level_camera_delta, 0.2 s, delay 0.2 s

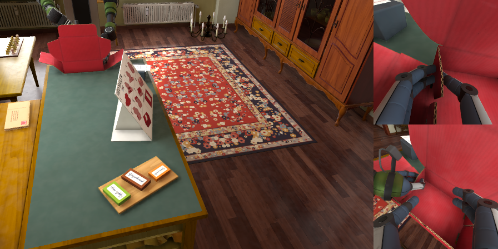R -633 803 1824, 56 57 -60, -58 -25 -77, 66, tips 0 -42 145, 12 41 147, -12 41 147. L -502 902 1780, 19 55 -81, -95 -11 -30, 0, tips 0 8 144, 12 -7 145, -12 -6 145. Base. Camera 942, 4 61 79, 100 -6 0

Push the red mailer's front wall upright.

R501459416498498489501t500500500i500500501m500500500 L500505501497500499501t500471482i500522488m500523488 B500500500
